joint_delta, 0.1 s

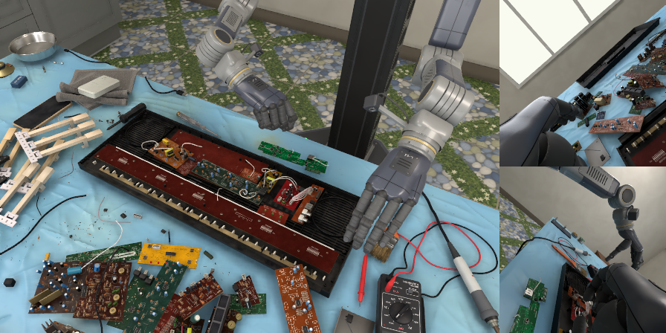R joints 39 36 -62 76 85 -64 -76, 508 -36 99, 15 37 -92, 11 92 39, 11, tips 18 28 107, 17 66 108, 7 43 74, -10 40 66, -21 39 59. L joints 5 34 3 72 16 -49 -20, 692 223 151, 37 -5 -93, -92 12 -37, 96, tips 15 12 123, 21 -106 124, 4 -106 125, -13 -107 122, -28 -104 102. Torso joints 539. Camera 1122 254 693, -59 -35 -72, -51 86 0

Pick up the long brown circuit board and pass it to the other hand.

R515492559449579487447499t500499500i500499501m500500500r500500500l501500500
